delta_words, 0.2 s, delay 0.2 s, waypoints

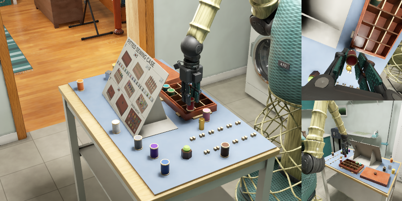R 141 906 1531, 0 100 0, 86 0 50, 30. Base. Camera 1032, -1 51 86, 100 3 0

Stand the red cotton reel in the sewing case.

R left 6 down 9 away 47 cw 2 close 5 B500500500
